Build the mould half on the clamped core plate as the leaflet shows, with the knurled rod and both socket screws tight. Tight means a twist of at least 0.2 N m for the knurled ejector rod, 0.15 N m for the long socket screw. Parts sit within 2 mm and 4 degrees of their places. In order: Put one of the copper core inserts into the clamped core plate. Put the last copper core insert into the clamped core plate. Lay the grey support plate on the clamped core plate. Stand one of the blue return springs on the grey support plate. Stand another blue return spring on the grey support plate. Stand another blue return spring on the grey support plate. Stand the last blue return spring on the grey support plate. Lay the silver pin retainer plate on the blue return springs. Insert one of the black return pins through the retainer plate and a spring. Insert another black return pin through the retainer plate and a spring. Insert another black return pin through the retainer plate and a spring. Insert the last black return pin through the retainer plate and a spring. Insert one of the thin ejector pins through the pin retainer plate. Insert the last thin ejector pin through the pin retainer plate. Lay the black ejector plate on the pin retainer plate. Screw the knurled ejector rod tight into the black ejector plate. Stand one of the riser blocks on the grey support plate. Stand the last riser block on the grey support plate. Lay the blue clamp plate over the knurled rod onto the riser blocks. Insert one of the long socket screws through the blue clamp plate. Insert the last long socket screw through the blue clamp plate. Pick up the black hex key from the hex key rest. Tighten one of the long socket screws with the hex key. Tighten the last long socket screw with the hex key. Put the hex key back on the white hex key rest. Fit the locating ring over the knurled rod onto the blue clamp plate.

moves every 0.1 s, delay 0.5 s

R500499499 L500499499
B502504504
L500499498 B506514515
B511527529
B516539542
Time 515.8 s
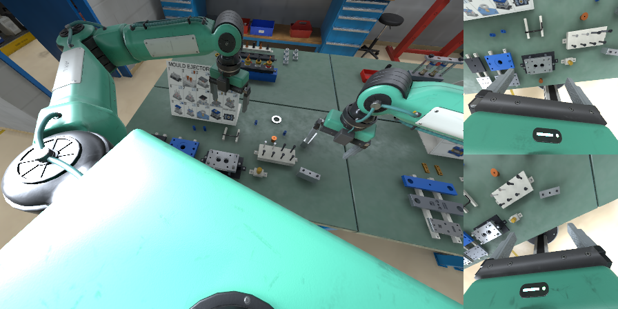C561 R580608319501600500586500449110e646542255 L502601362501600499586499449110e409557363 E530561

B519549551
B521554556
B521554558
R500498495 B519550554
B516543546
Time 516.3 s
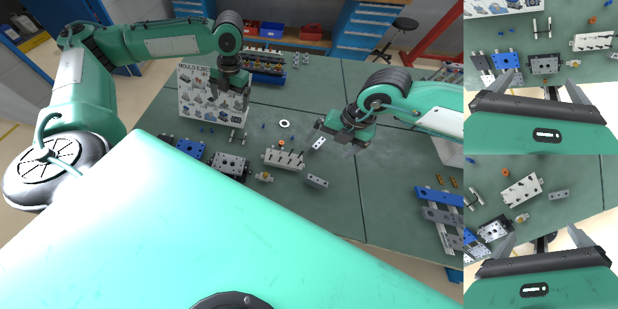C561 R579608320500600501586500449110e646542253 L501601363500600500586500449110e411557365 E530561

B513532535
B508519521
hold
hold
hold
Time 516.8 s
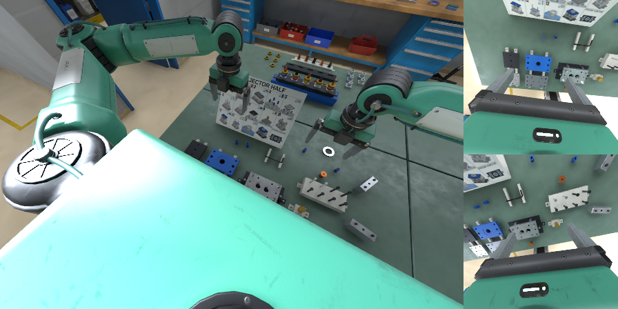C561 R580608318501600500586499449110e649542249 L502601362501600499586499450110e414557361 E530561

hold
hold
hold
hold
hold
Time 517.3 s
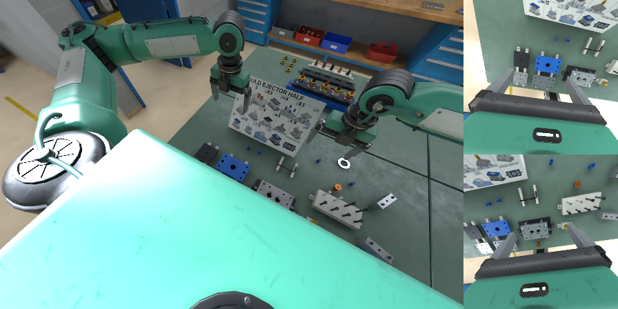C561 R580608318500600500586500449110e647542254 L503601362500600499586499449110e410557364 E530561

hold
hold
E495500
E473500
E442500
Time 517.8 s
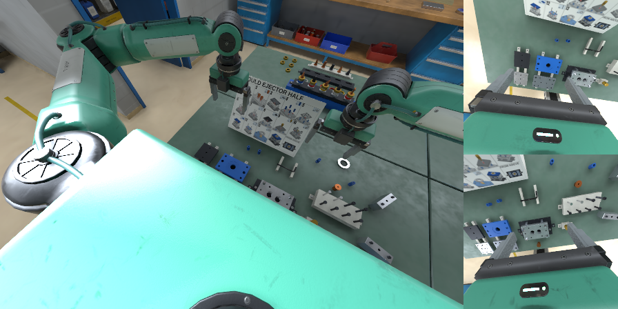C561 R580608319501600500586499449110e647542255 L502601362501600499586499449110e410557363 E530561

E413500
E399500
E405500
E432500
hold
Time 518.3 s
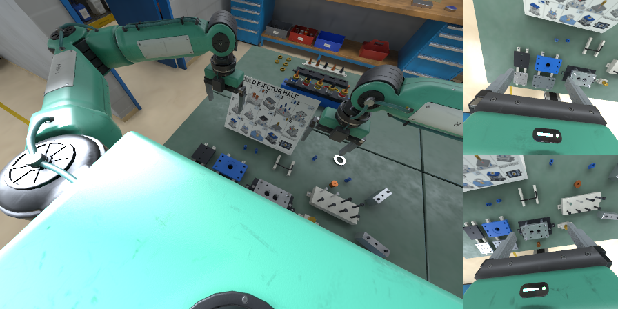C561 R575608323501600500589500454110e645542263 L495601362501600499589499455110e402557358 E527561

hold
hold
hold
hold
hold
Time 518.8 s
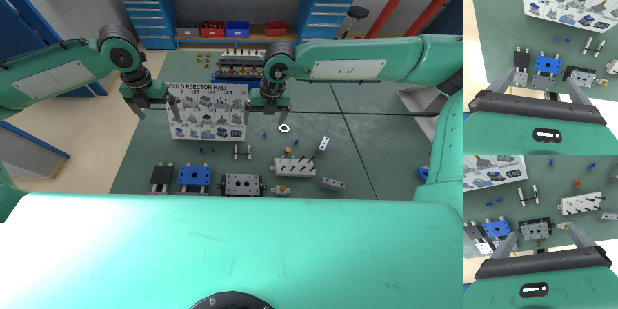C561 R529608347500600500600500499110e619542324 L440601346501600500600499499110e359557301 E500561

R502501499500500500460 L502500498500500500460
R507508501500500500460 L509507492500500500460
R515517504500500500460 L518515484500500500460
R525529508500500500466 L528524476500500500462
R532539511 L537531470
R536544512 L541535466
R537545512 L542536464
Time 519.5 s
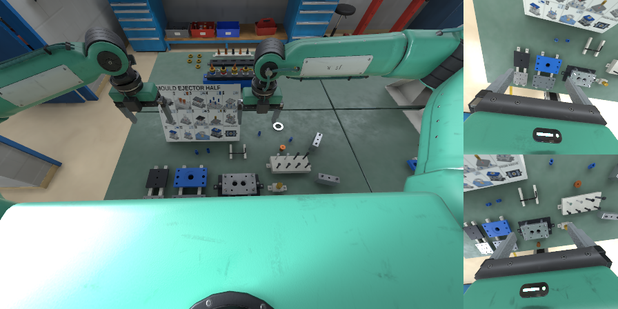C561 R526608347500600500600499502104e616542328 L437601344501600500600499502108e357557296 E498561

R537545512e517519486 L541537464500501500500
R536546512501501500500e515517487 L541537465
R536546513 L541537465e538530526
R537546513 L541537465
R536544513 L541536465
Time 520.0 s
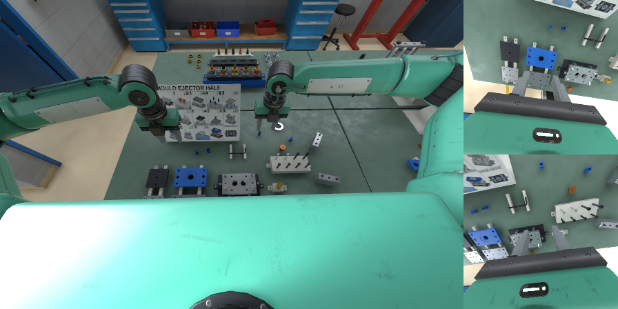C561 R540626353500600500600500502048e625552322 L453616331501600500600499502048e364565304 E498561

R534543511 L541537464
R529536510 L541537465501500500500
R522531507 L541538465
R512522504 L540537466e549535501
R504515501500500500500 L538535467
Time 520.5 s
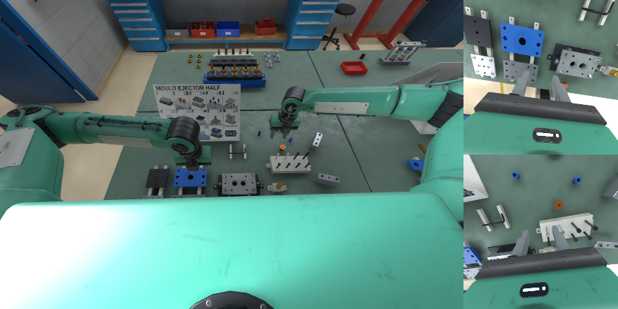C561 R560651360500600500600500501048e633562315 L476637312500600500600500502048e383581318 E498561

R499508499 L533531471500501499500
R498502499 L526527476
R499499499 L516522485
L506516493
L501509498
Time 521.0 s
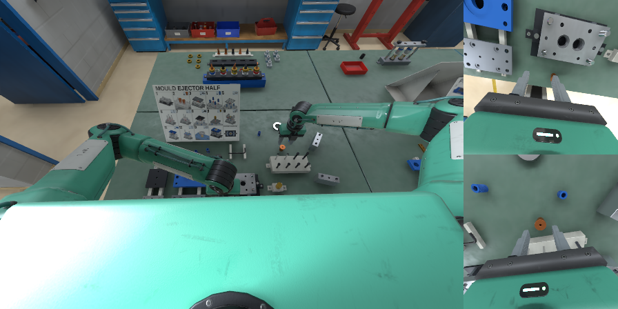C561 R574671365500600500600500501048e635570311 L499658292499600500600501502048e411604322 E498561

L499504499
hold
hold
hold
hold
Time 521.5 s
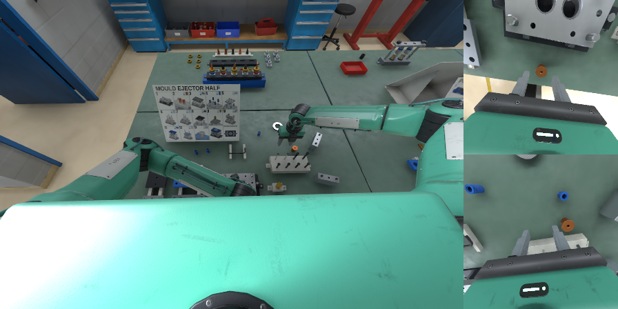C561 R574673365500600500600500501048e634572312 L511673282500600500600500501048e425615317 E498561

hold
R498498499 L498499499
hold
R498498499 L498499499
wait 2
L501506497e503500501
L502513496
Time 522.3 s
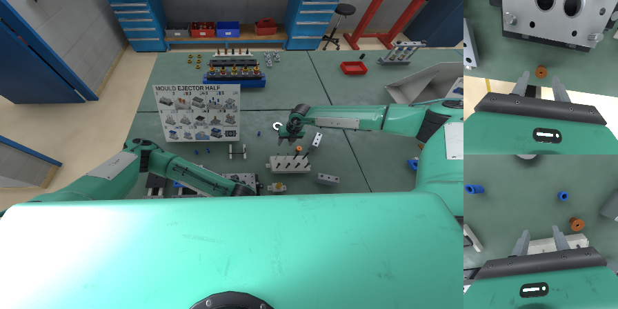C561 R574673365500600500600500501048e634572312 L511674282500600500600500501048e425616317 E498561

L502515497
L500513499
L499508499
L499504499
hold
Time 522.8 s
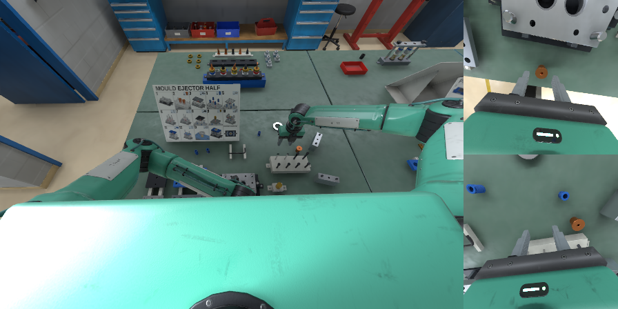C561 R573673365500600500600500501048e634571312 L511675281500600500600500501048e425616317 E498561

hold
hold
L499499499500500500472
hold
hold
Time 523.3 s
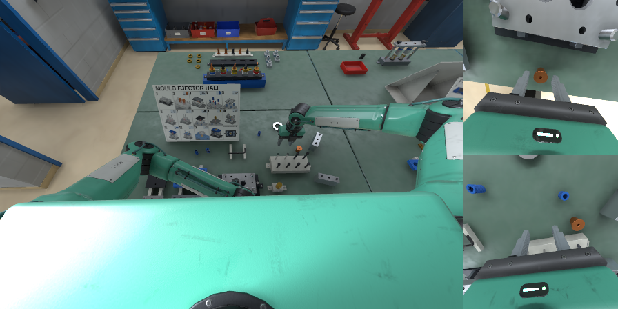C561 R573673365500600500600500501048e634572312 L512681281500600500600500501048e425618315 E498561

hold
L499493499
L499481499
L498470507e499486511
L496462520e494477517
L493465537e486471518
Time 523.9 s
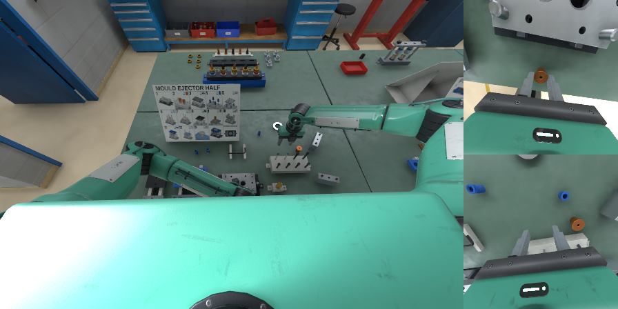C561 R573673365500600500600500501048e634572312 L512680281500600500600500501029e425618315 E498561

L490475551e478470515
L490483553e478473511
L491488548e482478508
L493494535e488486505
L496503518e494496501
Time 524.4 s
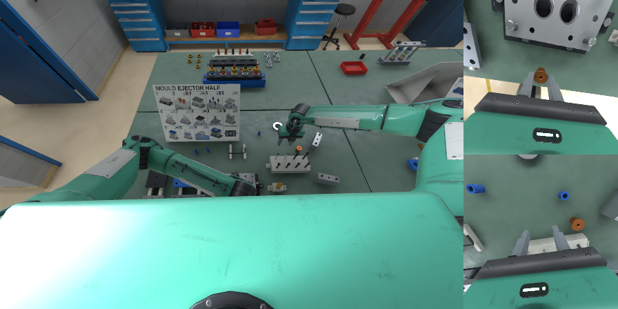C561 R573673365500600500600500501048e634572312 L511669285500600500600500501029e424612320 E498561

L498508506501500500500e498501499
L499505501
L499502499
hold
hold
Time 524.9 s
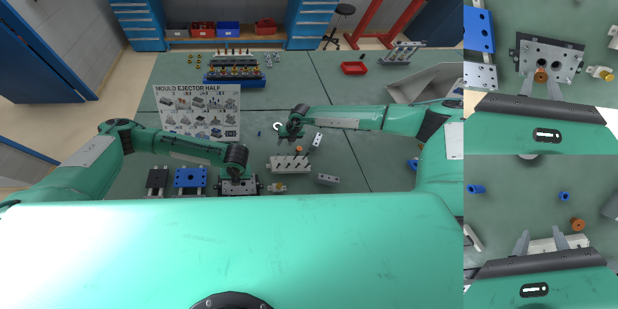C561 R573673365500600500600500501048e634572312 L507660311500600499600500501029e415600325 E498561

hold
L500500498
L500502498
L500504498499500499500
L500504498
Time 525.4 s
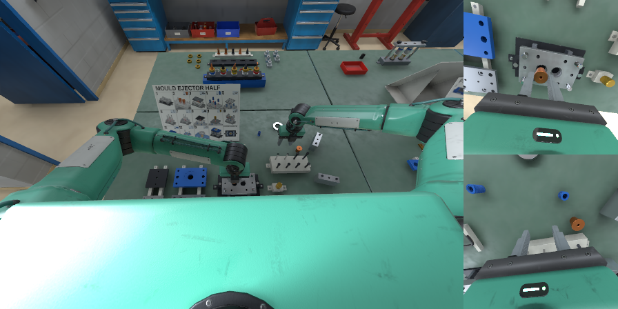C561 R573673365500600500600500501048e634571312 L507663313500600500600500501029e414600325 E498561

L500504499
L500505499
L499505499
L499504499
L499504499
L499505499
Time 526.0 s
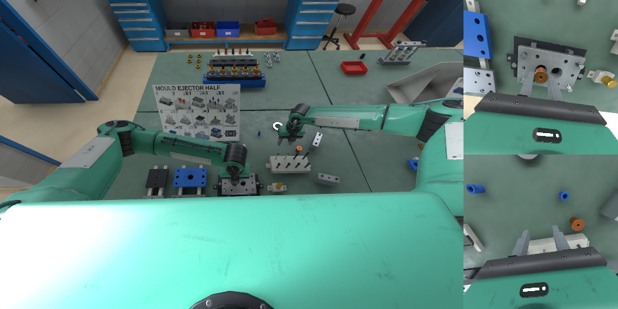C561 R573673365500600500600500501048e634571312 L507665312501600499600499501029e414601324 E498561

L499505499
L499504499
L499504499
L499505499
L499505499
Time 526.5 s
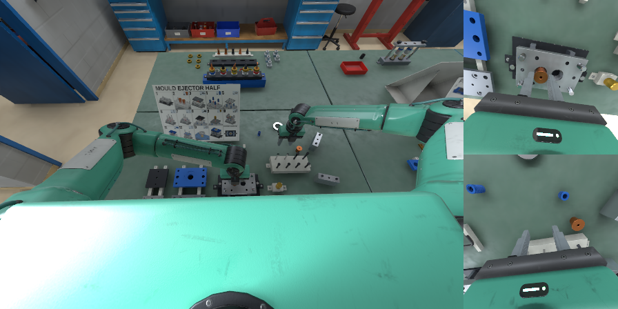C561 R573673365500600500600500501048e634571312 L507669312501600499600499501029e414603323 E498561

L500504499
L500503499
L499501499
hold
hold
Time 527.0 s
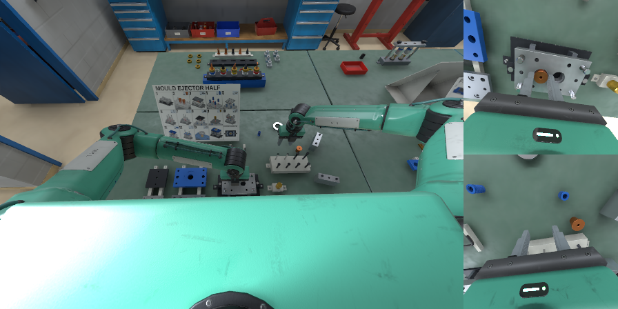C561 R573673365500600500600500501048e634571312 L507671312501600499600499501029e414604322 E498561

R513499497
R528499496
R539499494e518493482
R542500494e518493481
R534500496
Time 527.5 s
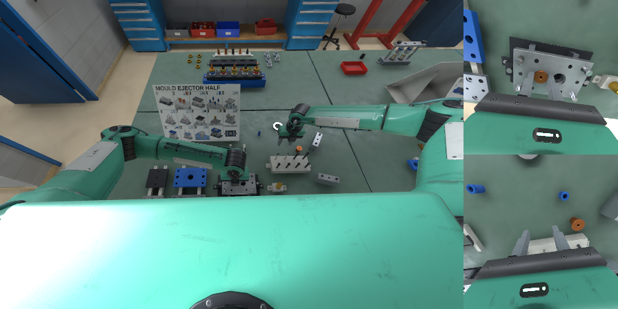C561 R573673365500600500600500501048e634571312 L507673312501600499600499501029e414605322 E498561

R522499497
R511498498
R504499498
hold
hold
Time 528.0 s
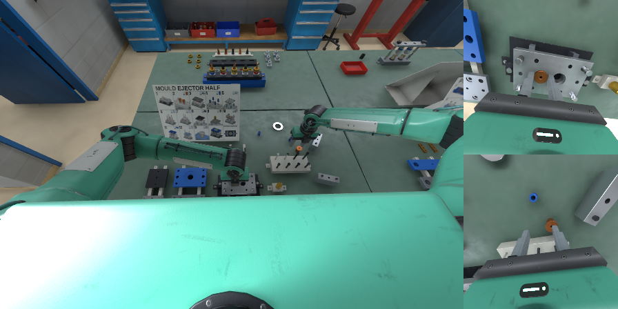C561 R591673363500600500600500501048e642569304 L507673312500600499600500501029e414605322 E498561

hold
R499505499
R499511499
R499513499
R499511499
R498506498
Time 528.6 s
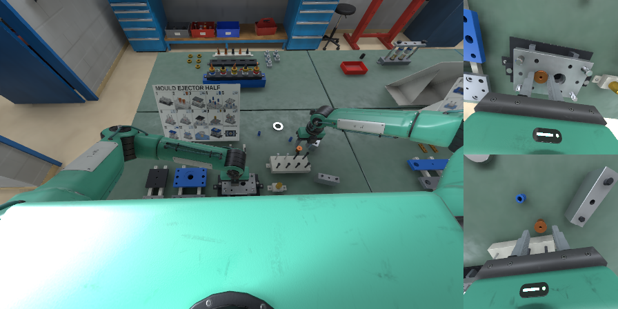C561 R596673362500600500600500501048e644568301 L507673312501600499600499501029e414605322 E498561

R499501499501500500500
R499500499
hold
hold
hold
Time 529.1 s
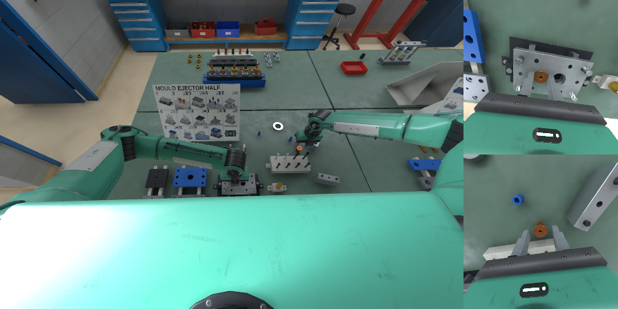C561 R596679362500600500600500501048e643571302 L507673312501600499600499501029e414605322 E498561

R499498499500500500472 L499499499500500500540
L499499499500500500540
L499499499500500500540
L499499499500500500540
L499500499500500500540
L499500499500500500526
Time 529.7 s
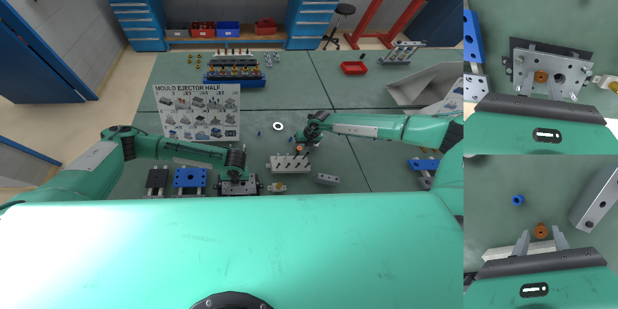C561 R595680362500600500600500501048e643571302 L507673312501600499600499501029e414605322 E498561

hold
hold
R499492499 L500493499
R499480499 L499481499
R498464498 L490477494501507500500e492484507
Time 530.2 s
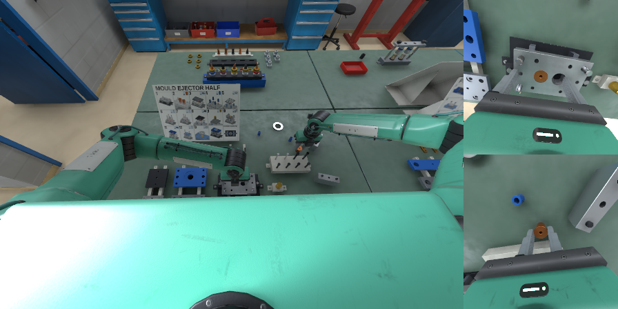C561 R595680362500600500600500501029e643571302 L507673312500600499600500501106e414605322 E498561

R497448497 L474482487501520500500
R485447490 L461490482500531500500
R466461478e501485501 L456497480499536500500
R452478470 L454501479499537500500
R446491466 L455503480500537500500
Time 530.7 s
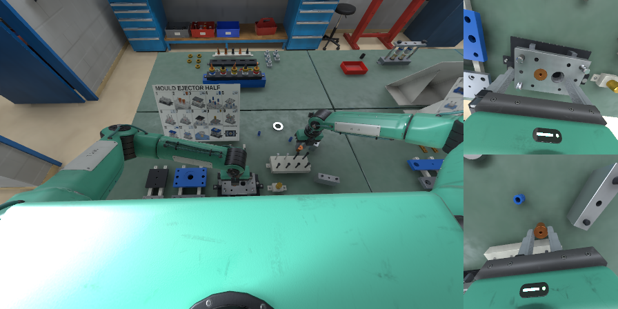C561 R595676362500600500600500501029e644570301 L507669312501600499600499501110e414604323 E498561

R444498464 L455503480500538500500e466475491
R444500463 L455502479500538500500e466472490
R444499464 L456501479500537500500
R444499463499500501500 L457502479500536500500
R444499463e466512531 L461505481500533500500e470485479
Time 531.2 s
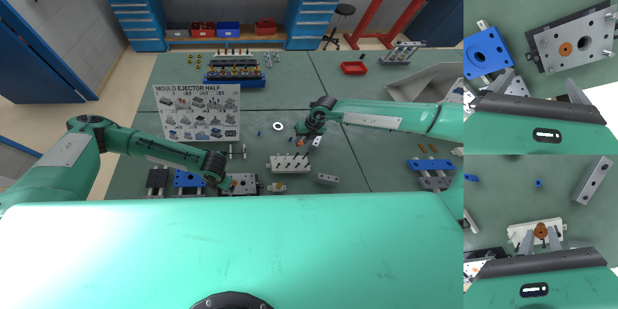C561 R583655355500600501600500501029e647561299 L488665304501600500585499448110e397593322 E498561

R445499464e460513532 L469511485500527500500e472499474
R445499464e456516531 L480515490500518500500e478511474
R446499464 L491517495e490515482
R453502469 L498513499e500510494
R463509474 L501506499500500501500e501506499
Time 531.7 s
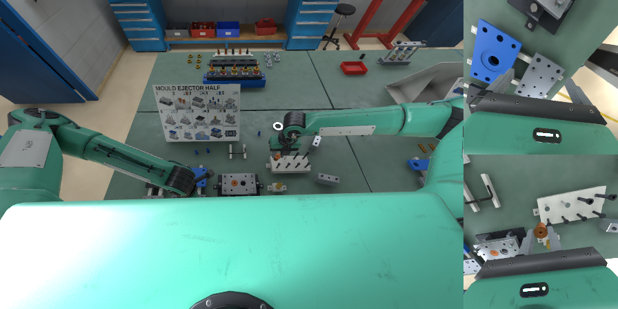C561 R549655334500600500600500501029e632568315 L461667293501600500523500403110e375578312 E498561

R476514483 L501502499e501503500
R490515492 L501500499500500500500
R499512497
R501506499
R501502500
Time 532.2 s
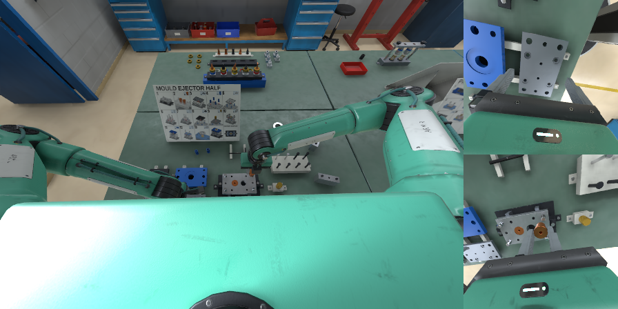C561 R523656317500600500600500501029e612576328 L454674289501600500502500400110e370583305 E498561

hold
hold
hold
hold
L501499499
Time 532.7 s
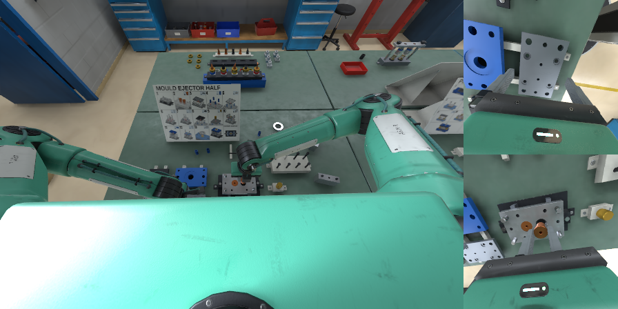C561 R517662313500600500600500501029e604582330 L454675289500600500501500400110e369584304 E498561

R502499499 L502499499
hold
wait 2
R501500498
R501503498
R500504497
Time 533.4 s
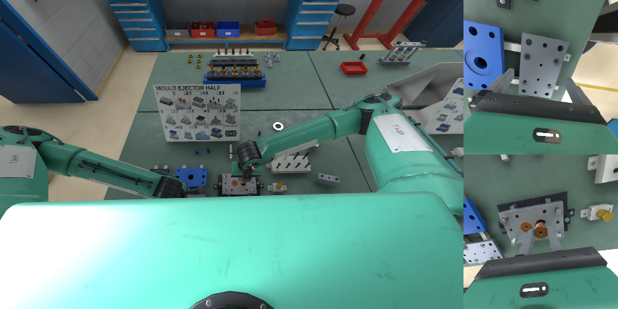C561 R517663313500600500600500501029e605583330 L454675289500600500501500400110e370584305 E498561

R500505498
R501505498
R501505499
R500504499500501500500
R500504499
R501505499500500500500
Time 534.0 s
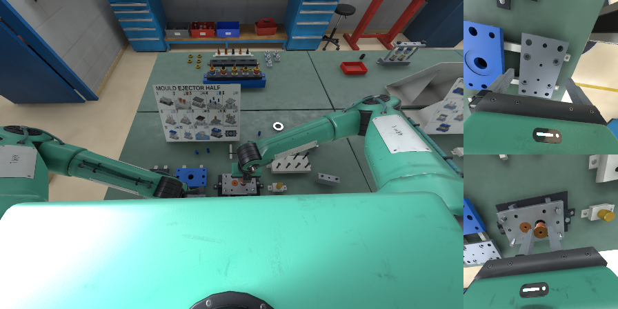C561 R517664313500600500600500501029e605583329 L454675289500600500501500400110e370584305 E498561

R501505499
R500504499
R500504499
R501505499
R501505499
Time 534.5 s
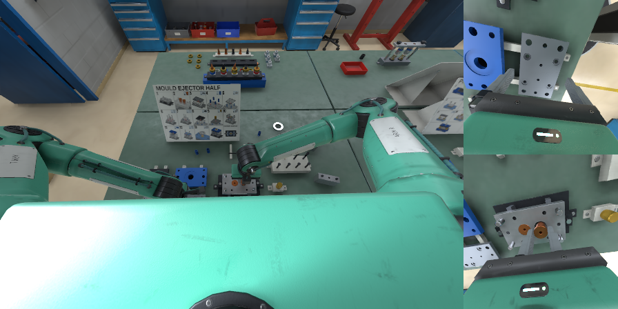C561 R517667313500600500600500500029e604585329 L454675289500600500501500400110e370584305 E498561

R501504499
R501504499
R501503499
hold
hold
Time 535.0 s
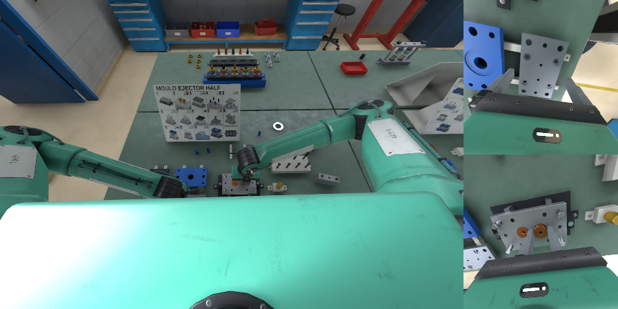C561 R517671313500600500600500500029e604587328 L454675289500600500501500400110e370584305 E498561

L500508500
L499517501
L499519500500501500500
L499516500
L500510499
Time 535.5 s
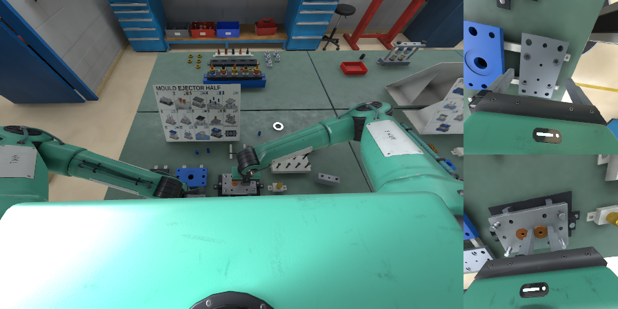C561 R517672313500600500600500500029e604588328 L454675289500600500501500400110e370584305 E498561

L501504499
hold
hold
hold
R501499499500500500519 L501499499500500500460
